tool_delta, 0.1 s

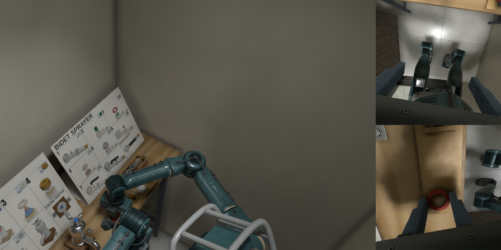R -107 1247 698, 0 100 0, 95 0 -31, 37. L -22 1036 449, 0 100 0, 56 0 83, 110. Base. Camera 2116, 10 71 70, 99 -14 0

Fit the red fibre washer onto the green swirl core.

R515494467500500503495 L500500500 B500500500
